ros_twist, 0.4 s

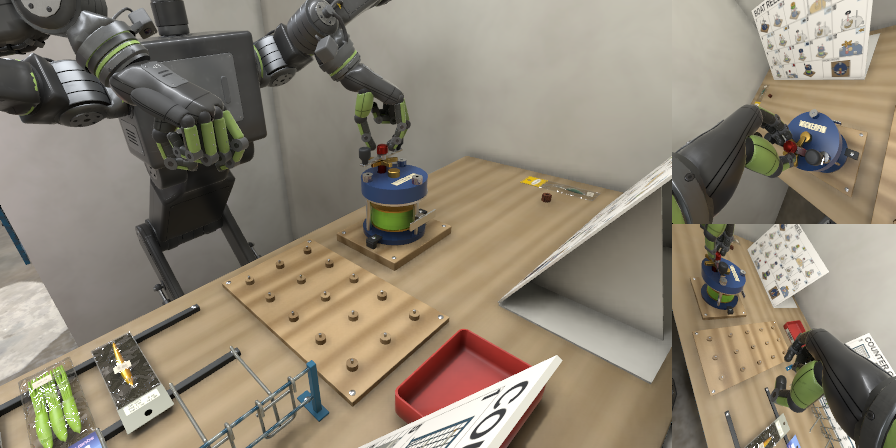R 464 -171 233, -1 0 -100, 77 64 0, 13, tips 18 27 106, 18 67 108, 6 43 74, -10 40 66, -22 39 60. L 456 157 184, 1 0 -100, -64 -76 -1, 20, tips 15 -30 124, 24 -65 125, 7 -64 125, -10 -40 66, -21 -39 59. Base. Camera 920 -343 408, -67 55 -49, 66 75 -7

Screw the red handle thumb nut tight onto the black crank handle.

right_twist: {linear: {x: 0.000, y: 0.000, z: 0.000}, angular: {x: 0.00, y: 0.00, z: 0.00}}
right_gripper: {position: 0.014}
right_thumb: {thumb_x: 0.000, thumb_y: 0.000, thumb_z: 0.000}
right_index: {index_x: 0.000, index_y: 0.000, index_z: 0.000}
right_middle: {middle_x: 0.000, middle_y: 0.000, middle_z: 0.000}
right_ring: {ring_x: 0.000, ring_y: 0.000, ring_z: 0.000}
right_little: {little_x: 0.000, little_y: 0.000, little_z: 0.000}
left_twist: {linear: {x: 0.002, y: 0.000, z: 0.000}, angular: {x: 0.01, y: 0.00, z: -0.52}}
left_gripper: {position: 0.012}
left_thumb: {thumb_x: 0.002, thumb_y: -0.007, thumb_z: 0.000}
left_index: {index_x: -0.002, index_y: 0.009, index_z: 0.001}
left_middle: {middle_x: 0.001, middle_y: 0.010, middle_z: 0.002}
left_ring: {ring_x: 0.000, ring_y: 0.000, ring_z: 0.000}
left_little: {little_x: 0.000, little_y: 0.000, little_z: 0.000}
cmd_vel: {linear: {x: 0.000, y: 0.000}, angular: {z: 0.000}}
